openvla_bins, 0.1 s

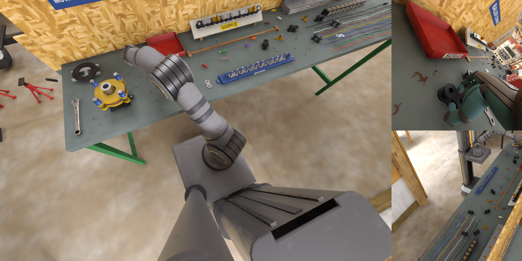R -185 -304 721, 0 37 93, 71 -66 26, 20, tips 14 17 90, 14 62 91, 6 36 63. Base. Camera 578, 0 -36 -93

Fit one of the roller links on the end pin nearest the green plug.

128 128 128 128 128 128 42 129 130 128 129 126 128 128 128 128 128 128 128
